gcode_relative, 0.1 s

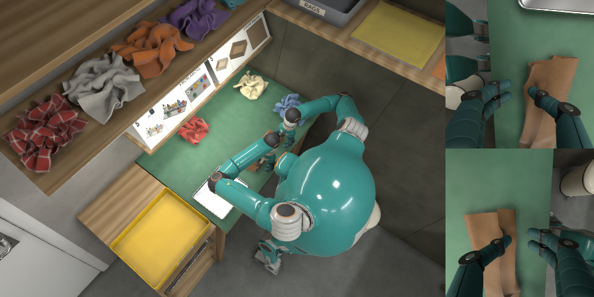R 280 -247 41, 3 0 -100, -100 1 -3, 25, tips 0 -22 146, 12 21 146, -12 21 147. L 279 -71 42, 3 0 -100, 100 0 3, 25, tips 0 22 146, 12 -21 147, -12 -21 147. Base. Camera 11 637 1422, 30 -41 -86, -79 -61 1

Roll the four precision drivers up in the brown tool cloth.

T1 G91 G1 X0.2 Y-0.1 Z3.1 A-0.1 B0.6 C0.0 S29.5
T2 G91 G1 X-0.2 Y0.3 Z3.5 A0.0 B0.0 C0.0 S29.5
